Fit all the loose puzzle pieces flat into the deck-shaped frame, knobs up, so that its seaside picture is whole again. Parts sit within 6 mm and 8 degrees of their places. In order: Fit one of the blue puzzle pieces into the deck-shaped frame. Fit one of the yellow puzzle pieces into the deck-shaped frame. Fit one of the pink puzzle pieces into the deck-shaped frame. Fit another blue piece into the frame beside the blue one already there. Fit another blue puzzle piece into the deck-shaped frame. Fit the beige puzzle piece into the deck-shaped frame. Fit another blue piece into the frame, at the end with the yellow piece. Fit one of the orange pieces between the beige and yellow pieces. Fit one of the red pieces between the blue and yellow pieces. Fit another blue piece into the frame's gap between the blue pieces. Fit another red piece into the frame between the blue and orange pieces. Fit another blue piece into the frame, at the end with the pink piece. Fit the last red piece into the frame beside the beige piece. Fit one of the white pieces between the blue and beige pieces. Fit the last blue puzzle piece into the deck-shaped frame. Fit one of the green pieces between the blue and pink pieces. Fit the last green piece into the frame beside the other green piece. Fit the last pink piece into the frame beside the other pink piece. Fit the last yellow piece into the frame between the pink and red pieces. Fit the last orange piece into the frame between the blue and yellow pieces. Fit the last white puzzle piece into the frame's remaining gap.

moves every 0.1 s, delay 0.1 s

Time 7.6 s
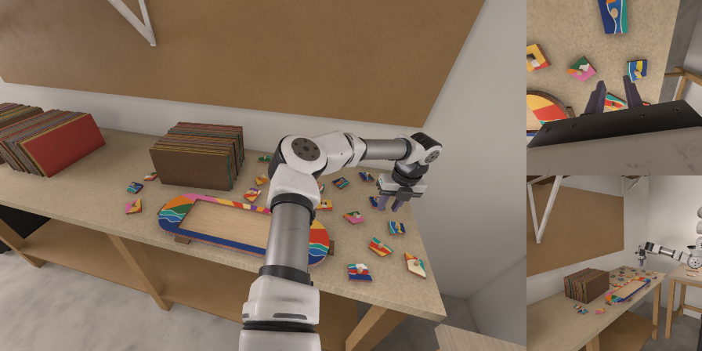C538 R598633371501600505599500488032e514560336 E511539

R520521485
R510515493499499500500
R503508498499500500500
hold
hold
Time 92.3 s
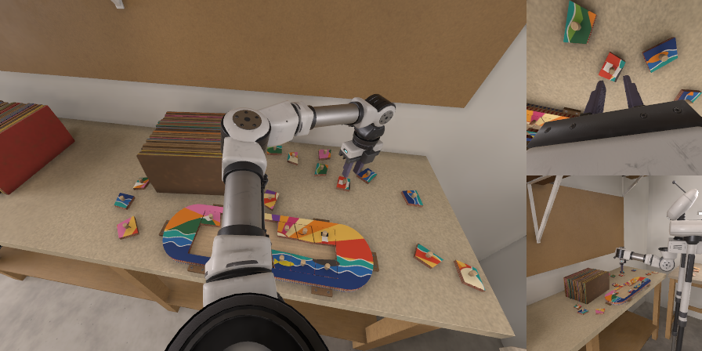C546 R570635377500600500594500534032e487565340 E490547

R501513493
R500507496
hold
hold
hold
R499502503
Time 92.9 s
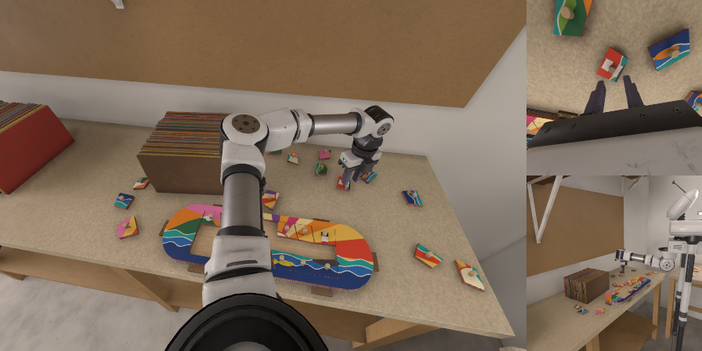C546 R570640375500600500594500534032e486568340 E490547

R498505507
R497510510
R496512511
R497512509
R498509505500500500468
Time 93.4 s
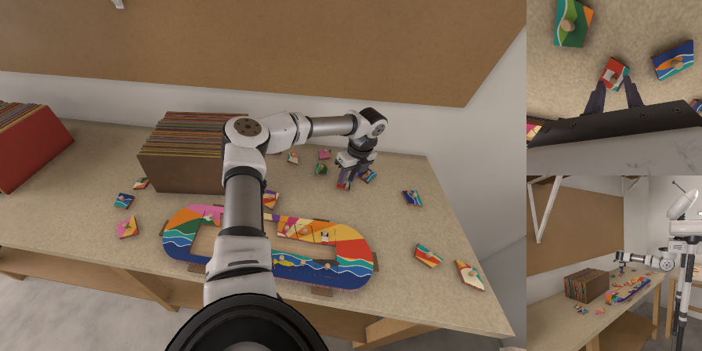C546 R568644379500600500594500534032e487570340 E490547

R499505502
hold
hold
hold
hold
